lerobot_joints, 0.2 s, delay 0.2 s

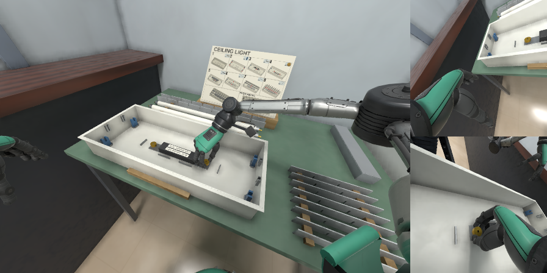R joints 112 53 -117 97 133 -61 -81, 467 -164 25, 0 -1 -100, -28 96 -1, 17, tips 15 32 124, 24 62 125, 6 64 125, -10 43 56, -22 42 51. L joints 29 45 3 132 45 -104 27, 460 285 141, 0 0 -100, -100 0 0, 96, tips 15 12 123, 21 -106 124, 4 -106 125, -13 -107 122, -28 -104 102. Torso joints 199. Base. Head -19 31. Camera 163 -30 435, 70 -28 -65, -32 -95 6
{"right_j1.pos": 112.0, "right_j2.pos": 53.4, "right_j3.pos": -116.8, "right_j4.pos": 96.8, "right_j5.pos": 133.1, "right_j6.pos": -61.3, "right_j7.pos": -81.0, "right_grip.pos": 17, "right_thumb_x.pos": 14.5, "right_thumb_y.pos": 31.5, "right_thumb_z.pos": 123.8, "right_index_x.pos": 23.7, "right_index_y.pos": 62.1, "right_index_z.pos": 125.1, "right_middle_x.pos": 5.5, "right_middle_y.pos": 64.2, "right_middle_z.pos": 124.5, "right_ring_x.pos": -10.4, "right_ring_y.pos": 43.0, "right_ring_z.pos": 55.6, "right_little_x.pos": -21.9, "right_little_y.pos": 42.2, "right_little_z.pos": 50.8, "left_j1.pos": 29.2, "left_j2.pos": 45.1, "left_j3.pos": 3.3, "left_j4.pos": 132.0, "left_j5.pos": 45.4, "left_j6.pos": -104.3, "left_j7.pos": 27.3, "left_grip.pos": 100, "left_thumb_x.pos": 15.0, "left_thumb_y.pos": 12.0, "left_thumb_z.pos": 123.1, "left_index_x.pos": 21.1, "left_index_y.pos": -105.7, "left_index_z.pos": 124.2, "left_middle_x.pos": 4.0, "left_middle_y.pos": -106.2, "left_middle_z.pos": 125.3, "left_ring_x.pos": -12.6, "left_ring_y.pos": -106.9, "left_ring_z.pos": 121.5, "left_little_x.pos": -28.1, "left_little_y.pos": -104.4, "left_little_z.pos": 102.2, "t1.pos": 199.5, "forward.pos": 0.0, "left.pos": 0.0, "turn_left.pos": 0.0, "pan.pos": -19.0, "tilt.pos": 31.1}

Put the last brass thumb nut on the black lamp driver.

{"right_j1.pos": 117.1, "right_j2.pos": 60.3, "right_j3.pos": -122.3, "right_j4.pos": 107.3, "right_j5.pos": 125.4, "right_j6.pos": -45.2, "right_j7.pos": -57.3, "right_grip.pos": 2, "right_thumb_x.pos": 15.6, "right_thumb_y.pos": 49.1, "right_thumb_z.pos": 117.7, "right_index_x.pos": 22.6, "right_index_y.pos": 54.5, "right_index_z.pos": 122.3, "right_middle_x.pos": 5.5, "right_middle_y.pos": 56.3, "right_middle_z.pos": 121.7, "right_ring_x.pos": -10.6, "right_ring_y.pos": 43.4, "right_ring_z.pos": 55.4, "right_little_x.pos": -21.4, "right_little_y.pos": 41.7, "right_little_z.pos": 51.5, "left_j1.pos": 29.3, "left_j2.pos": 45.1, "left_j3.pos": 3.4, "left_j4.pos": 131.9, "left_j5.pos": 45.4, "left_j6.pos": -104.4, "left_j7.pos": 27.2, "left_grip.pos": 100, "left_thumb_x.pos": 15.0, "left_thumb_y.pos": 12.0, "left_thumb_z.pos": 123.1, "left_index_x.pos": 21.1, "left_index_y.pos": -105.7, "left_index_z.pos": 124.2, "left_middle_x.pos": 4.0, "left_middle_y.pos": -106.2, "left_middle_z.pos": 125.3, "left_ring_x.pos": -12.6, "left_ring_y.pos": -106.9, "left_ring_z.pos": 121.5, "left_little_x.pos": -28.2, "left_little_y.pos": -104.4, "left_little_z.pos": 102.2, "t1.pos": 199.1, "forward.pos": 0.0, "left.pos": 0.1, "turn_left.pos": 0.0, "pan.pos": -19.0, "tilt.pos": 31.1}
